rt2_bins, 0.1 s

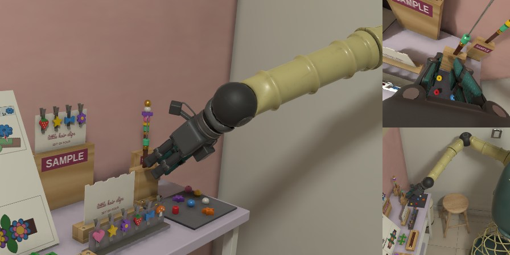R 817 233 108, 63 34 -70, 47 -88 0, 27. Camera -65 674 435, 84 -49 -24, -48 -87 8

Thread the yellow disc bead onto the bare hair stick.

0 128 128 119 128 128 130 194
